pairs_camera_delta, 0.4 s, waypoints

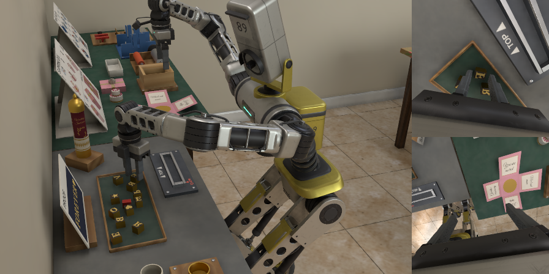R -155 -276 1729, 2 89 46, -26 -44 86, 110. L -222 115 1483, 2 89 46, 81 26 -53, 37. Base. Camera 823, -2 -89 -46

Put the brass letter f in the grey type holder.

R: position x=+0 y=+0 z=+0 | L: position x=+0 y=+5 z=+3 rotation rx=+0.0 ry=+0.0 rz=+0.0 | base forward=+0 left=+0 turn_left=+0.0
